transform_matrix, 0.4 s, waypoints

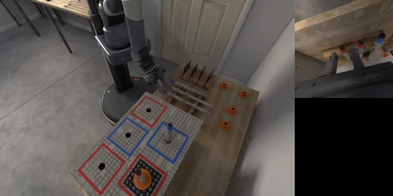R 460 67 54, 60 26 -76, -40 92 0, 34. Base. Camera 850 -227 609, -56 27 -79, 50 86 -6
matrix: -0.696 -0.396 0.599 0.460 -0.301 0.918 0.257 0.067 -0.652 -0.002 -0.758 0.054; gripper: 0.034
base: 0.000 0.000 0.000

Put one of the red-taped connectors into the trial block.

matrix: -0.694 -0.397 0.601 0.478 -0.297 0.918 0.263 0.075 -0.656 0.004 -0.755 0.029
